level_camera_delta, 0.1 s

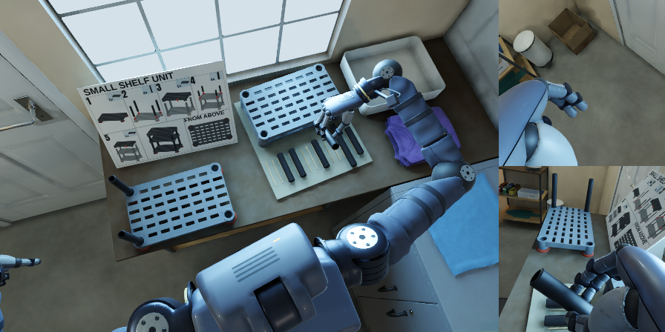R 228 885 411, -16 84 -51, -98 -19 -1, 17, tips 15 30 124, 24 62 125, 6 62 124, -10 42 56, -22 42 51. L -558 839 50, 20 97 14, 97 -21 7, 73, tips 15 -3 124, 24 -90 126, 6 -91 125, -10 -40 67, -21 -39 59. Base. Camera 1976, 0 94 34, 100 0 0

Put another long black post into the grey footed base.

R449497493483509502485t501514496i499493498m500495498r500500500l500500500 L500500500500500500499t500500500i500500500m500500500r500500500l500500500 B500500500
